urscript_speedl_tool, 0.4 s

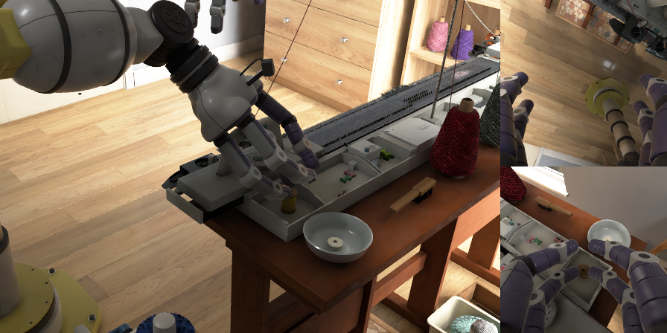R 99 562 899, 70 69 -16, -22 0 -98, 18, tips 29 -22 235, 29 22 235, -29 21 235, -29 -22 235. L -39 388 1326, 0 100 0, -38 0 -93, 202, tips 29 117 235, 29 -117 235, -29 -117 235, -29 117 235. Camera 1410, 2 52 85, 100 -3 0

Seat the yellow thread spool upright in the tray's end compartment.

speedl(in_tool([0.022, 0.000, -0.021, 0.00, 0.00, 0.00]), a=5) # right
rq_move(230) # right
set_thumb([0.000, 0.000, 0.000]) # right
set_index([0.000, 0.000, 0.000]) # right
set_middle([0.000, 0.000, 0.000]) # right
set_ring([0.000, 0.000, 0.000]) # right
speedl(in_tool([0.000, 0.000, 0.000, 0.00, 0.00, 0.00]), a=5) # left
rq_move(0) # left
set_thumb([0.000, 0.000, 0.000]) # left
set_index([0.000, 0.000, 0.000]) # left
set_middle([0.000, 0.000, 0.000]) # left
set_ring([0.000, 0.000, 0.000]) # left
